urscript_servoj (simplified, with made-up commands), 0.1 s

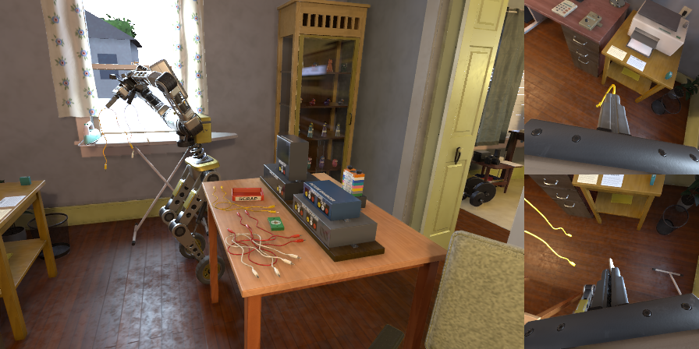R joints 141 53 -78 118 -60 105 63, 309 -180 1214, 46 9 -88, 18 -98 0, 3. L joints 149 19 -105 98 -79 80 79, 452 39 1218, 71 5 -71, 6 -100 -1, 0. Torso joints 350. Base. Camera 652 1938 1409, -50 -81 -31, -85 52 2
right: servoj([2.4572, 0.9194, -1.3573, 2.0512, -1.0517, 1.8290, 1.0983])
right: rq_move(249)
left: servoj([2.5946, 0.3276, -1.8394, 1.7169, -1.3816, 1.3976, 1.3756])
left: rq_move(255)
set_torso([0.350])
set_base([0.000, 0.000, 0.0000])

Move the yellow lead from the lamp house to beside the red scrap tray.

right: servoj([2.4569, 0.9174, -1.3593, 2.0497, -1.0525, 1.8303, 1.1008])
right: rq_move(246)
left: servoj([2.5932, 0.3275, -1.8403, 1.7158, -1.3823, 1.3970, 1.3746])
set_base([0.004, 0.000, 0.0078])
